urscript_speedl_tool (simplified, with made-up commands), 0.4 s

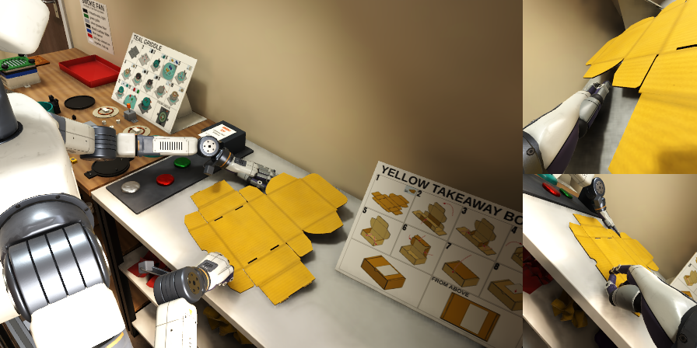R -69 783 612, 12 96 24, 42 -26 87, 0, tips 33 78 95, 29 112 121, 5 40 64, -10 38 59, -22 38 54. L 23 818 1017, 30 95 -3, -95 30 8, 30, tips 56 -104 74, 27 -143 96, 4 -154 101, -17 -145 97, -40 -123 85. Base. Camera 1575, 4 59 81, 100 -6 0

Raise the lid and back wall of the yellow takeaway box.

right: speedl(in_tool([-0.004, 0.013, -0.021, 0.00, 0.00, 0.00]), a=5)
right: rq_move(255)
right: set_thumb([0.000, 0.000, 0.000])
right: set_index([-0.001, -0.004, 0.001])
right: set_middle([0.000, 0.000, 0.000])
right: set_ring([0.000, 0.000, 0.000])
right: set_little([0.000, 0.000, 0.000])
left: speedl(in_tool([0.048, -0.082, 0.014, -0.01, 0.12, 0.37]), a=5)
left: rq_move(178)
left: set_thumb([0.000, 0.000, 0.000])
left: set_index([0.000, 0.000, 0.000])
left: set_middle([0.000, 0.000, 0.000])
left: set_ring([0.000, 0.000, 0.000])
left: set_little([0.000, 0.000, 0.000])
set_base([0.000, 0.000, 0.000])
